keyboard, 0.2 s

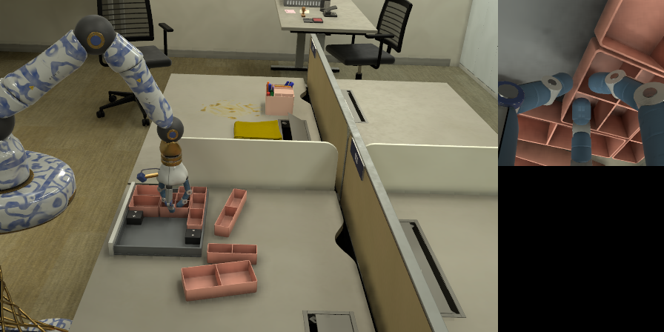R -195 868 1430, 0 100 4, 12 -4 99, 18, tips 0 -17 146, 15 8 146, -14 9 146. Base. Camera 1664, 2 45 89, 100 -4 0

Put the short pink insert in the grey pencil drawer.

> d2 r17 s3 e2 z3 thumb 0 -1 1
